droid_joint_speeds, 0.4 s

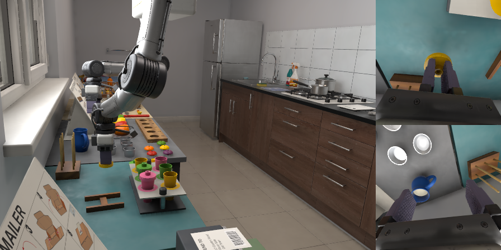R joints -20 18 -19 117 17 -87 35, 244 -183 985, 1 15 -99, 18 97 15, 94. L joints 13 25 -81 89 18 -67 69, 212 88 855, 0 0 -100, 9 100 0, 15. Torso joints 666. Base. Camera 265 1199 1262, -30 -92 -24, -95 30 4

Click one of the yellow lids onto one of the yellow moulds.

[0.00, 0.00, 0.00, 0.00, 0.00, 0.00, 0.00, 0.00, -0.21, 0.44, -0.09, 0.71, -0.23, -0.20, 0.25, 0.91, 0.000, 0.000, 0.000, 0.000]
